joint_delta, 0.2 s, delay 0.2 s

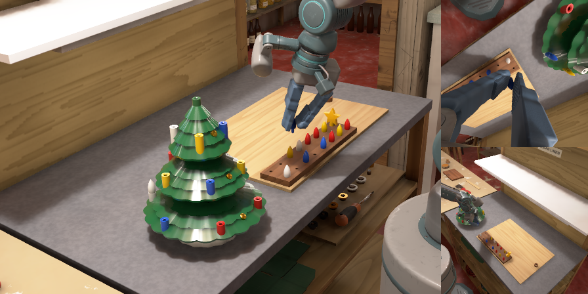R joints -12 -6 138 5 31 40, 398 87 157, 28 10 -96, 51 83 23, 10. Torso joints 163. Camera -447 890 690, 72 -53 -45, -61 -79 -6

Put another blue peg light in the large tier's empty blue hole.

R296459434359622911498
